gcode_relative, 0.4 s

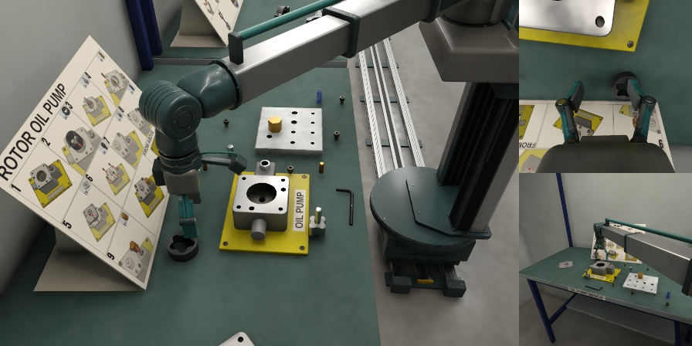R 697 726 907, -1 1 -100, -15 99 1, 72. Base. Camera 504 1232 1477, 10 -74 -67, -99 -10 -3

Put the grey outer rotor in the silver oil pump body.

M100 (base) 0.0 38.8 -0.1
